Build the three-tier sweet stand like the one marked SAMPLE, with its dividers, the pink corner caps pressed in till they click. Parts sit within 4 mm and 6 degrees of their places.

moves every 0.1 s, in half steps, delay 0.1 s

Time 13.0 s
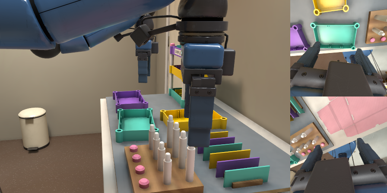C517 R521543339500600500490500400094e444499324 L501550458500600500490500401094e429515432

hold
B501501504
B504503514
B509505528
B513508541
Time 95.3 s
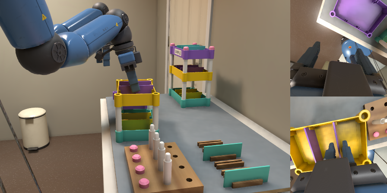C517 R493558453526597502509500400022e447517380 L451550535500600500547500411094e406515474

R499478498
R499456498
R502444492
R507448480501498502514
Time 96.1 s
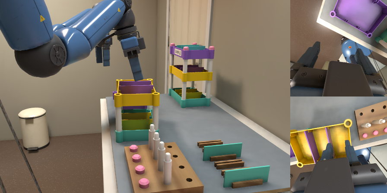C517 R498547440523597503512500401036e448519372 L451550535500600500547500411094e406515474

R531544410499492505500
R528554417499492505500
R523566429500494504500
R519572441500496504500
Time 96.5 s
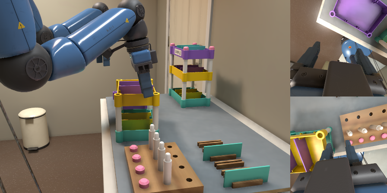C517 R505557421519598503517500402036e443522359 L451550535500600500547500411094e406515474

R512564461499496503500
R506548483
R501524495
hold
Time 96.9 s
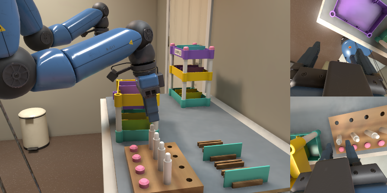C517 R507570414517598504520500402036e441523356 L451550535500600500547500411094e406515474

hold
hold
R500500500
R500510500
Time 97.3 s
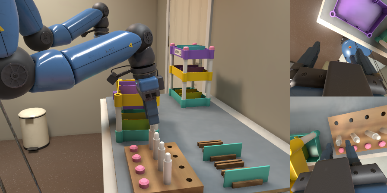C517 R507570414517598504520500402036e441523356 L451550535500600500547500411094e406515474

R501526502
R501544502498500501500
R501556502
R501554502
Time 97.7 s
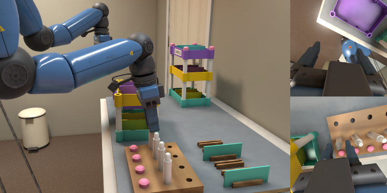C517 R507579414517599503520500402036e441523356 L451550535500600500547500411094e406515474

R500538500
R500520500
hold
hold
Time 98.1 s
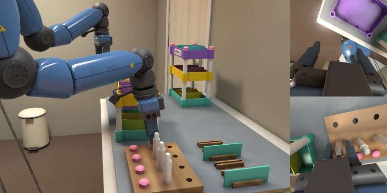C517 R507585414517599503520500402036e441523356 L451550535500600500547500411094e406515474

R500498500500500500464
hold
hold
hold
hold
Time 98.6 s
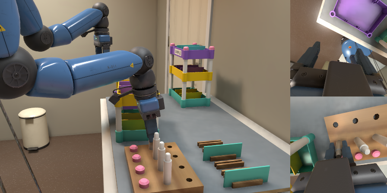C517 R507585414517599503520500402018e441523356 L451550535500600500547500411094e406515474

hold
R499496498
R499482498
R500462500
R503438505
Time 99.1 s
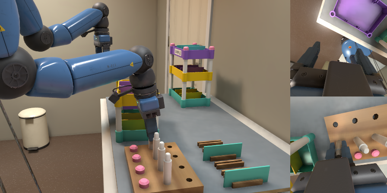C517 R507582414517599503520500402018e441523356 L451550535500600500547500411094e406515474

R510418513
R522412529
R532414546
R538422561
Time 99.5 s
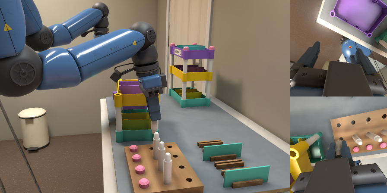C517 R510564419517599503520500402018e447521362 L451549535500600500547500411094e406515474

R539434575
R536444586
R528452592
R519458596502500499500
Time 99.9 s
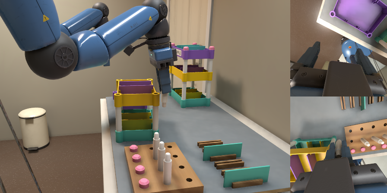C517 R519550436517599503520499402018e460514379 L451550535500600500547500411094e406515474

R509464599
R499470602
R489474604
R478480601
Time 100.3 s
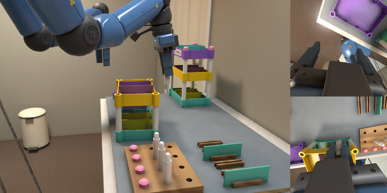C517 R520543458517599503519500402018e466504395 L451550535500600500547500411094e406515474

R468484600
R456490595
R449494588
R454504564
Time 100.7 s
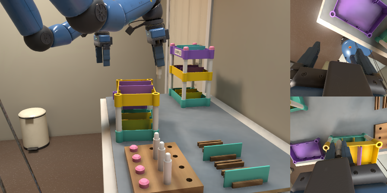C517 R510540482517598503519500402018e465493409 L451550535500600500547500411094e406515474

R468510540
R484508516
hold
hold
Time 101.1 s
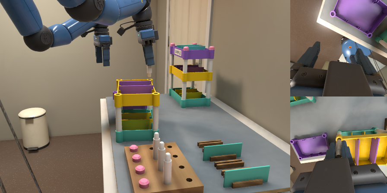C517 R506542488517598504520500402018e463490413 L451550535500600500547500411094e406515474

hold
R500504500
R501510502
R503514501
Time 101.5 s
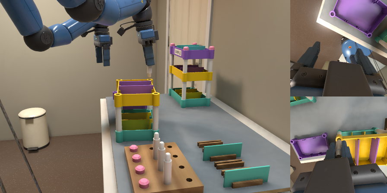C517 R506543488517598504520500402018e463490413 L451550535500600500547500411094e406515474

R502516499
R499518498
R499518498
R500514500
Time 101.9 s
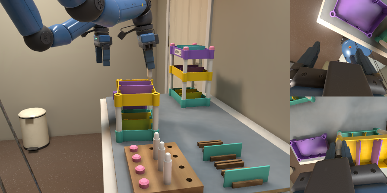C517 R506546488517598504520500402018e463490413 L451550535500600500547500411094e406515474

R500510500
hold
hold
hold
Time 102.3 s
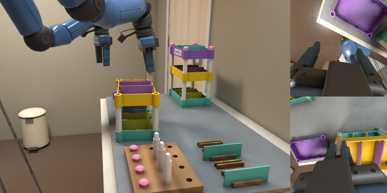C517 R506548488517598504520500402018e463490413 L451550535500600500547500411094e406515474

hold
hold
hold
R500500500500500500518
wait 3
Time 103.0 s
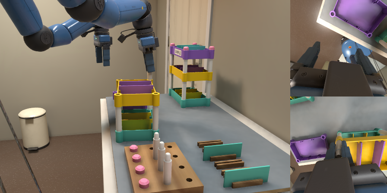C517 R506548488517598504520500402029e463490413 L451550535500600500547500411094e406515474

hold
hold
R499486498
R499464498
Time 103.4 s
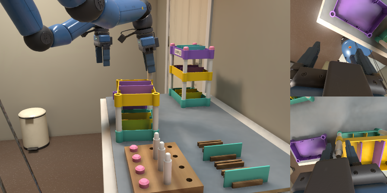C517 R506547488517598504520500402036e463490413 L451550535500600500547500411094e406515474

R499444498
R500430500
R501438486
R500462461499500498500
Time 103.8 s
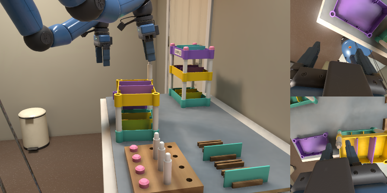C517 R506533485517598504520500402036e464490413 L451550535500600500547500411094e406515474

R501492430500500496500
R504512407500500493500
R506524395500500493500
R505532390502500492500
